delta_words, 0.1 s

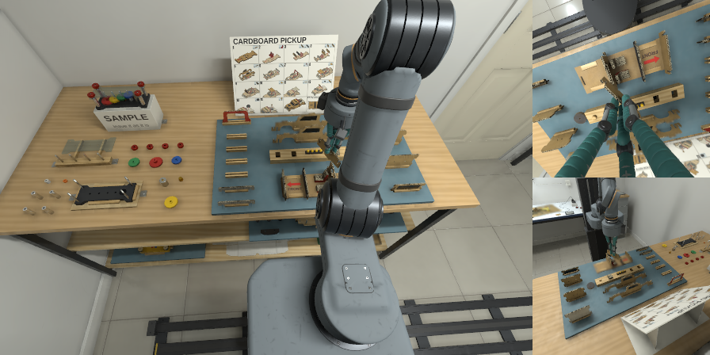R 205 616 509, 0 100 1, -88 0 -47, 9. Base. Camera 775, 0 84 54, 100 0 0

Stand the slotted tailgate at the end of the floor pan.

R right 57 down 9 near 19 cw 11 close 2
